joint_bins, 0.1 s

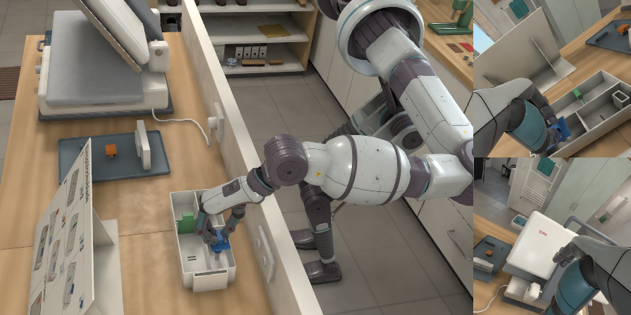R joints 139 27 -67 112 -99 109 -100, 601 29 476, 0 0 -100, 100 0 0, 119, tips 21 -14 152, 30 130 154, 6 130 155. L joints -24 70 59 108 74 -60 8, 540 698 94, 1 2 -100, -99 -11 -2, 6, tips 22 -44 152, 29 -70 154, 6 -70 154. Torso joints 415. Base. Camera 638 1474 956, -12 -77 -63, -99 8 9

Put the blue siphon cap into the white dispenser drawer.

128 128 128 128 128 128 128 255 128 128 128 128 128 128 128 128 128 128 128 127 128 128 129 128 0 128 128 128 128 128 128 128 128 128 128 128 128 128
